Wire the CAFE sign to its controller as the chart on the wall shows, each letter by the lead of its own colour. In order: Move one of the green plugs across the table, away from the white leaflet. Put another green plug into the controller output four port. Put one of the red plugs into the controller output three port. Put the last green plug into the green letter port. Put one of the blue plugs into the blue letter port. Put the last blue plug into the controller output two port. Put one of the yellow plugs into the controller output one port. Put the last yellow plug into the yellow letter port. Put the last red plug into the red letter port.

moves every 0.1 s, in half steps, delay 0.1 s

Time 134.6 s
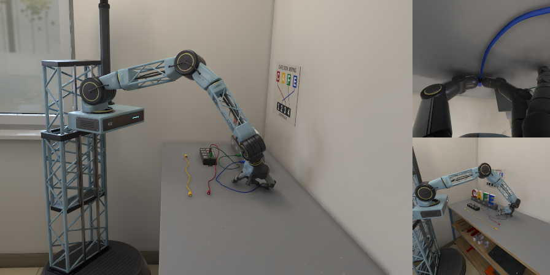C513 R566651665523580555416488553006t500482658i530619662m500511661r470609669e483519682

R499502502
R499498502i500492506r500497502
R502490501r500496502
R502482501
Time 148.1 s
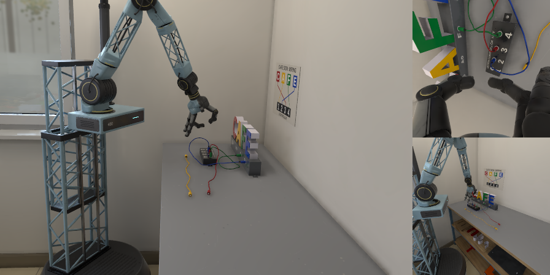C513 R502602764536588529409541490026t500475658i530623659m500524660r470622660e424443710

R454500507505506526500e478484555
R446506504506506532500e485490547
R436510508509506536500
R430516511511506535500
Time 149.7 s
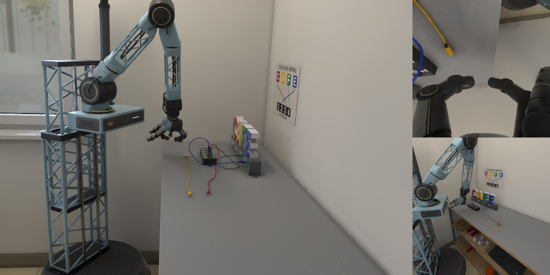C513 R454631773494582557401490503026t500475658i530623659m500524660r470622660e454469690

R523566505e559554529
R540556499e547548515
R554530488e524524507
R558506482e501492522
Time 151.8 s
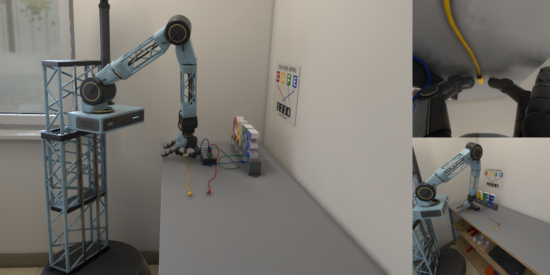C513 R476650768494583556401489506026t500475658i530623659m500524660r470622660e468483696

R499508502
Rt500499501
Rt500499502i500502498
hold
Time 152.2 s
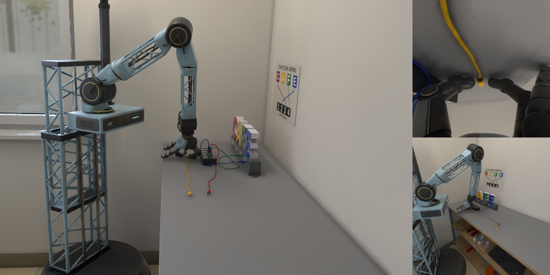C513 R476651769495583556401490506025t500475657i530623658m500524660r470622660e469484695

hold
Rt500502502m500496500r500503497
Rt500504501m500495500
Rm500495500
Ri500502498m500495500
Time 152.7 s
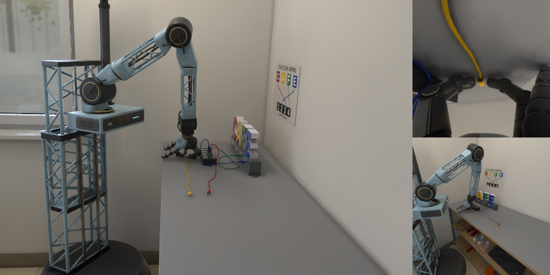C513 R476651769495583556401490506018t500478657i530623659m500519660r470621660e469484695

Rt500503501m500495500
Rm500495500
Rt500503501m500495500
Rt500503501m500495500
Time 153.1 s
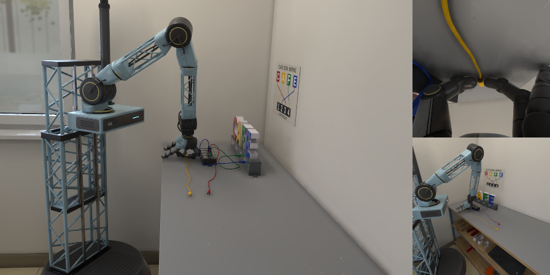C513 R476651769495583556401490506010t500480657i530623659m500514660r470621661e469484695

Rt500504501m500495500
Rm500495500
Rt500503499i500501499m500494497r500503497
Rt500509495i500498501m500484490r500500499
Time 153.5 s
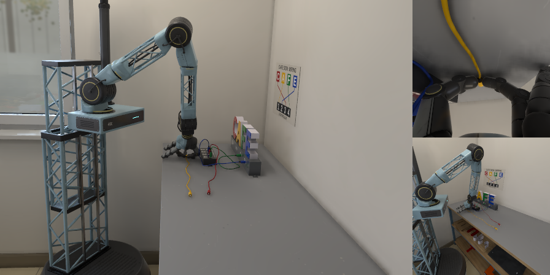C513 R476651768495583556401490506007t500482658i530622659m500511661r470620661e468484695

Rt500515491i500495504m500475483r500497503
Rt500517490i500492506m500473481r500494504
Ri500491507r500494504
Ri500491507r500493505
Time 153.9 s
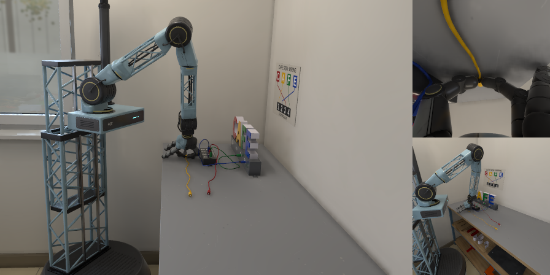C513 R475651768494583556401489506005t500482658i530618663m500510661r470613666e469483697

Rt500518489i500491507r500492505
Rr500492505
Rr500493504
R504504500i500492506r500493504
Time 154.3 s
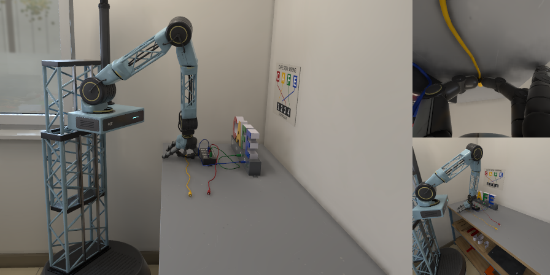C513 R475651768493583556401488506006t500482658i530616664m500510661r470605672e469483698

R504500500
R503494502
R502488501i500492506m500473481r500497501
R500482504
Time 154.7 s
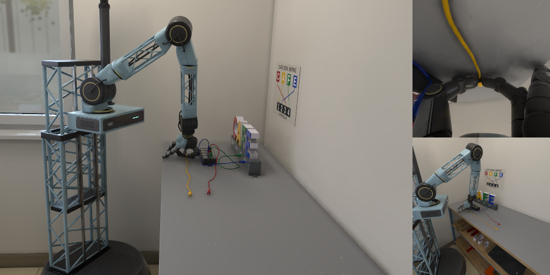C513 R475649769494583556401488506005t500482659i530612667m500511661r470599675e468481698

R496476514
R494466525498498496500t500517490m500474483r500496501
R495458527495496492500t500514492i500497502m500479487r500494502
R498454527488494488500t500510494m500484491r500493503
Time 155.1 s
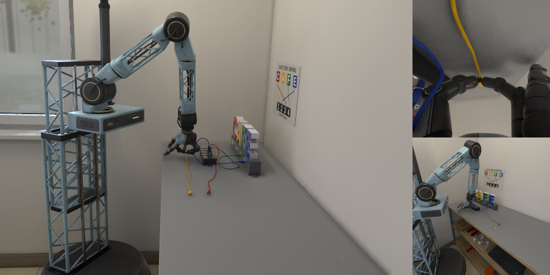C513 R475643773495584554400491505005t500482659i530608670m500510661r470594676e463475701

R501454522482492484500t500510494m500485491r500498501
R506456520475490480500t500511494i500500499m500484490r500501500
R509460520472488476500
R512460514472486476500i500502499r500502499
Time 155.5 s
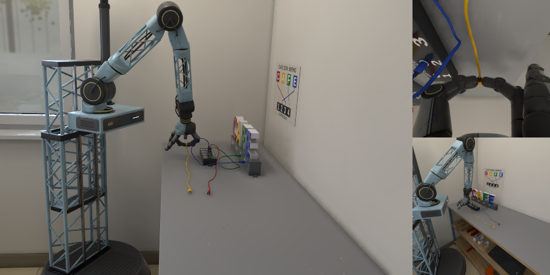C513 R476634777504591540400505498005t500482659i530603673m500510661r470593677e453463711

R514462511472486476500t500513492m500481488e455456547
R516462517473486474500t500514491m500479486e453460554
R518466513472486476500t500516490m500476484r500501500e455466559
R520466512472486476500t500517489m500474482e454468563
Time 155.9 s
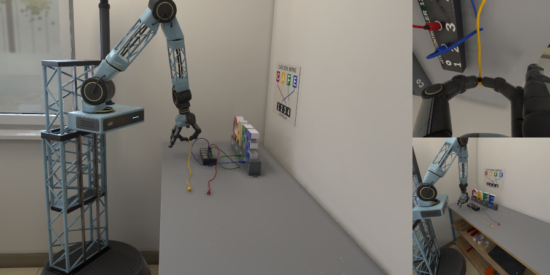C513 R480627779517596524403521485005t500482659i530606672m500510662r470594676e444455722

R522466514471486475500t500519488m500472480
R528468512470488477500
R530472512469490479500
R530476512468490480500
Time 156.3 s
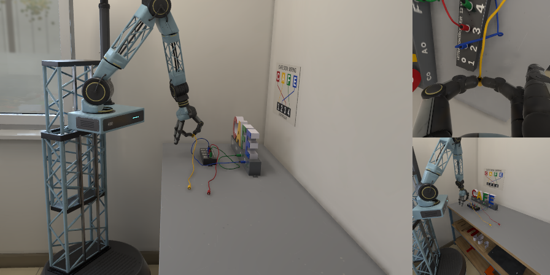C513 R485620781531595506410531471005t500482660i530606672m500510662r470595677e437451733

R532480513465490484500
R530484512463492487500
R530490512462492489500
R530496512461492490500
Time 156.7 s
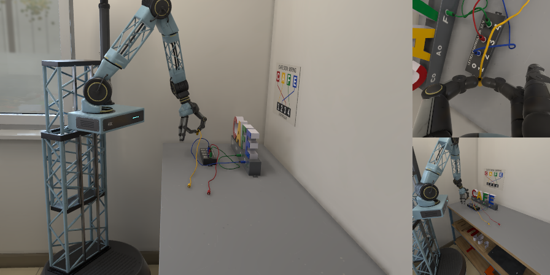C513 R491617782540591488415532459005t500482660i530606672m500510662r470595677e437452740

R530500509460492492500
R528506508461492495500
R526510507462490493500
R526514507463490491500
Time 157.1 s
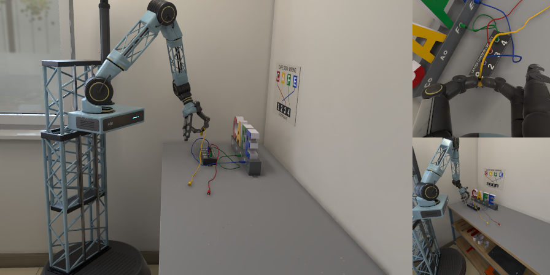C513 R498617784546582465420521444005t500482660i530606672m500510662r470594677e444460753

R524518507461490490500
R524524507462490489500e524560583
R522530506463490487500e515562591
R518532504469492486500
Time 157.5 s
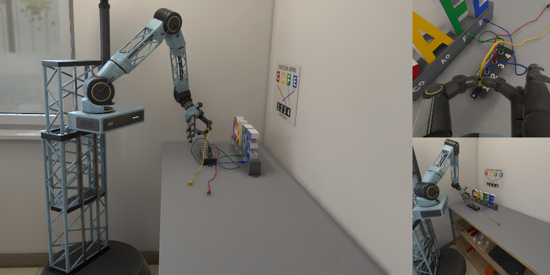C513 R503621785554567449425510434005t500482660i530606672m500510662r470594677e448472769

R516536505473494486500
R512538503483496490500
R508540502490498494500
R504528500t500518488m500473481
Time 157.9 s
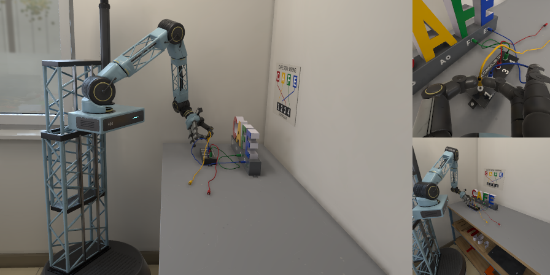C513 R506628785560556442428506431005t500482660i530606672m500510662r470594677e452483780

R501516498t500515491i500500499m500478486r500497501
Rt500511493i500499500m500483490r500496501
Rt500511494i500501499m500484491r500498501
Rr500501500
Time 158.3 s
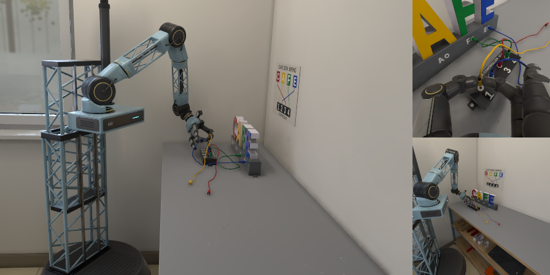C513 R506630785560555442428506431005t500482660i530601675m500511662r470591678e453485781

Ri500506496r500502499
hold
hold
R500508500501498503500
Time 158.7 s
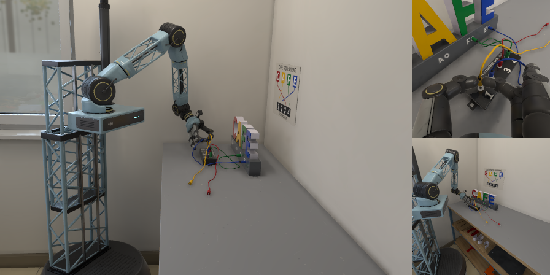C513 R506630785560555442428506431005t500482660i530601674m500511662r470593677e453485781

R499516502499498506500
R499520502499500506500
R499518502499500506500
R500512500
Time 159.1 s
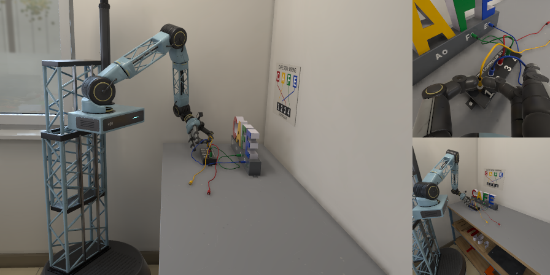C513 R506633785558557442428503431005t500482660i530602674m500511662r470593677e454487781

R501508498
R500508500
R500508500
R498508499
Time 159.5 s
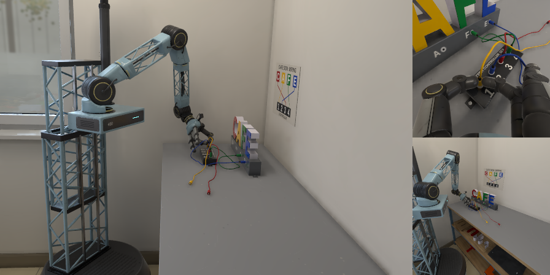C513 R506635785558558442428502430005t500482660i530602674m500511662r470593677e455489782

R498510499t500512492i500506496m500481488r500501500
R498512499t500514491m500479486
R500514500t500515490m500476484
R500514500t500517489m500474482
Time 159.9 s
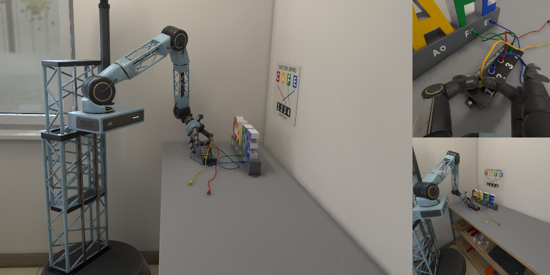C513 R506636786558557442428502430005t500482660i530603674m500511662r470594677e456490782

R500516500t500518488m500472480
R499518497t500519487m500471479
R501514498
R501514498
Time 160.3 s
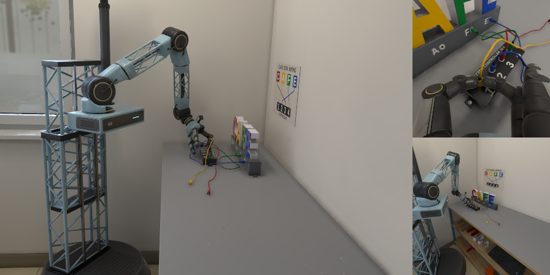C513 R506637786558557442428502430005t500482660i530603674m500511662r470594677e456491783

R501516498
hold
hold
R501506498
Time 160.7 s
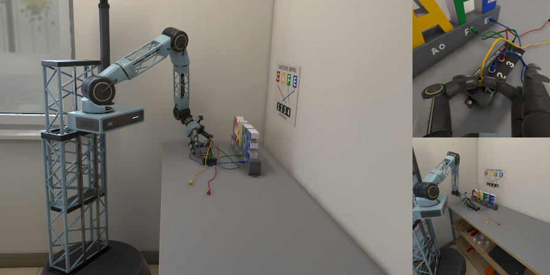C513 R506638786558557442428502430005t500482660i530603674m500511662r470594677e456491783

R501496498t500519488i500506496m500471480r500501500
Rt500513491m500480485r500508496
R501496498t500502496i500512492m500497494r500517491
Rt500494499i500520485m500510498r500527482
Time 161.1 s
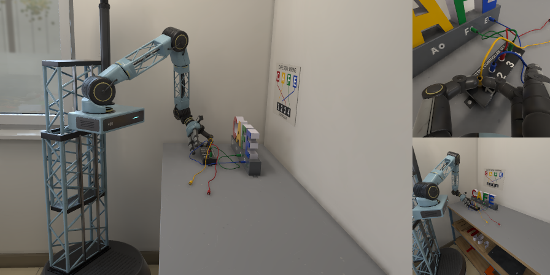C513 R506638786558558442428502430005t500482660i530604673m500511662r470599675e456491782

Rt500492499i500517487m500512498
Rt500492500i500509492m500513501r500513490
Rt500496500i500505496m500506501r500506495
Ri500505496m500501500
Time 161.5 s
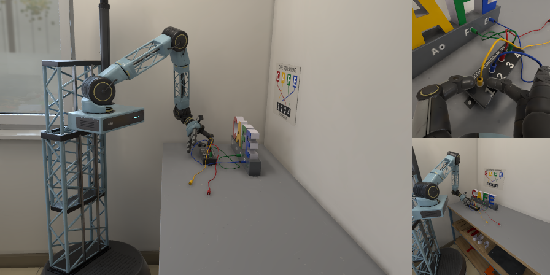C513 R506637785558558442428502430025t500475658i530619662m500523660r470624657e456490782

Ri500503497
Ri500504496
Rr500502498
hold
